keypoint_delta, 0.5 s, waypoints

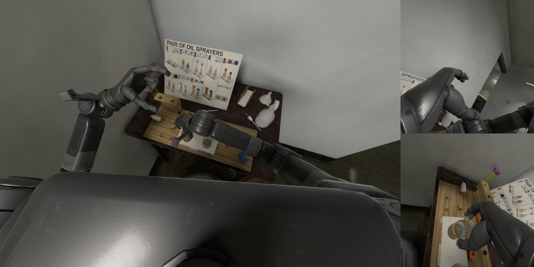R -71 569 288, 1 100 1, -66 0 75, 61, tips 15 9 124, 24 84 125, 7 85 125, -10 40 65, -21 39 59. L -112 274 264, 93 0 -38, -32 50 -80, 87, tips 15 4 124, 23 -97 126, 7 -98 126, -10 -40 66, -21 -39 59. Base. Head 4 64. Camera 1427, 0 90 44, 100 0 0

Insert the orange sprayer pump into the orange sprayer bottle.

R500467501503499496497499502t500500500i500500500m500500500r500500501l500500500 L500500500500500500500500500t500500500i500499500m500500500r500500500l499500499
